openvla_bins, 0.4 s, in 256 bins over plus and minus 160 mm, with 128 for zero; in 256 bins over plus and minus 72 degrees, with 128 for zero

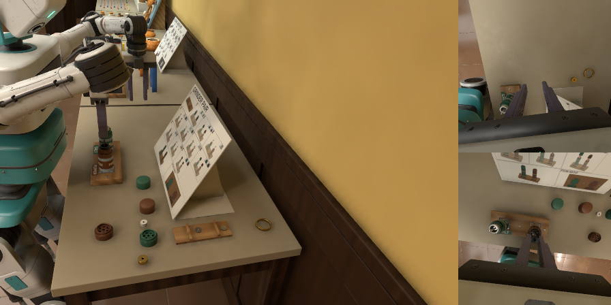R -395 -66 1057, -11 85 51, 29 52 -81, 19. L -345 -212 1278, -11 85 51, 92 -10 38, 41. Base. Camera 693, 11 -85 -51

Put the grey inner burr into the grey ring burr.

127 130 129 128 128 128 28 128 128 128 128 128 128 81 128 128 128
